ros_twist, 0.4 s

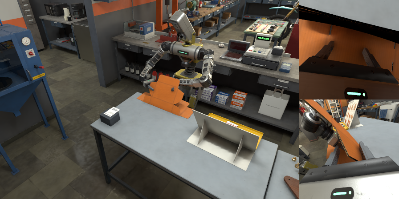R 403 -94 923, 21 97 -15, 98 -21 6, 60. L 408 69 818, 58 2 -81, 4 -100 0, 89. Base. Camera 1669 894 1883, -63 -53 -56, -63 78 -3

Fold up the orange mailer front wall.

right_twist: {linear: {x: 0.106, y: 0.003, z: 0.050}, angular: {x: 0.01, y: 0.70, z: 0.04}}
right_gripper: {position: 0.060}
left_twist: {linear: {x: 0.000, y: 0.000, z: 0.000}, angular: {x: 0.00, y: 0.00, z: 0.00}}
left_gripper: {position: 0.090}
cmd_vel: {linear: {x: 0.000, y: 0.000}, angular: {z: 0.000}}
